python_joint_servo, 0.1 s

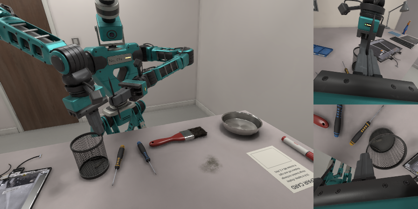R joints -29 133 16 101 -47 65 11, 429 -340 120, -1 12 -99, 11 -99 -12, 0. L joints 88 6 -99 98 -18 -15 -74, 408 -255 179, 21 -97 -9, -98 -22 0, 5. Torso joints 139. Camera 846 -504 369, -64 65 -41, 73 68 -7
right.servo_j([-0.501, 2.317, 0.275, 1.761, -0.827, 1.136, 0.189])
right.gripper.move(0.000)
left.servo_j([1.540, 0.107, -1.729, 1.706, -0.306, -0.259, -1.286])
left.gripper.move(0.005)
torso.move(0.139)

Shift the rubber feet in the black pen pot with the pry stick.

right.servo_j([-0.486, 2.309, 0.299, 1.751, -0.826, 1.179, 0.108])
right.gripper.move(0.024)
